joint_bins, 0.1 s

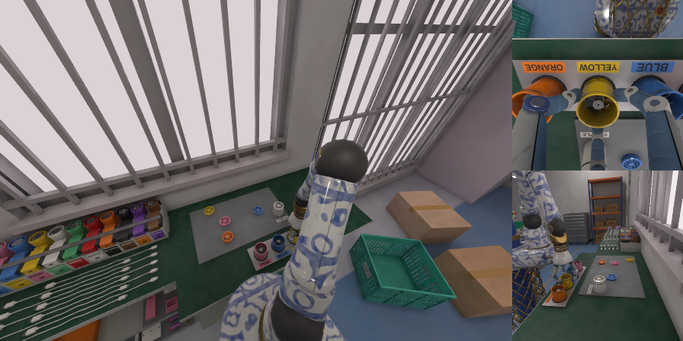R joints 50 32 11 126 -15 23 -87, 337 -235 807, 0 0 -100, 50 86 0, 48, tips 0 -32 146, 28 16 145, -28 16 146. Torso joints 514. Base. Camera 17 116 1549, 70 -32 -63, -42 -91 0

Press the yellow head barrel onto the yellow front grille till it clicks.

127 130 127 128 127 127 129 58 128 128 128 128 128 128 128 128 128 128 128 128 128
